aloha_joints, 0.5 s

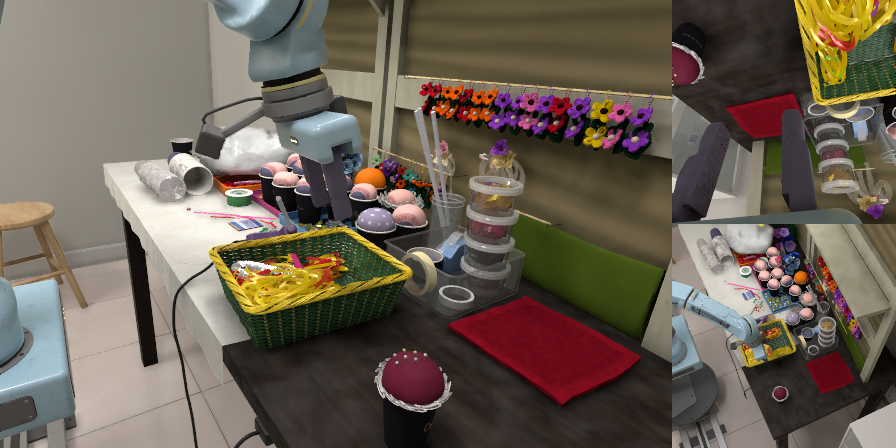R joints 41 16 -4 94 -8 66 -61, 442 -345 204, 26 -8 -96, 12 99 -5, 41. Torso joints 325. Camera 208 -717 335, 53 77 -35, 83 -55 5
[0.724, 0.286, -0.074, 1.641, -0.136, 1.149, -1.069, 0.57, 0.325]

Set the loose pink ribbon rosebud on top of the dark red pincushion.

[0.594, 0.099, 0.012, 1.891, -0.101, 1.074, -1.010, 0.23, 0.326]
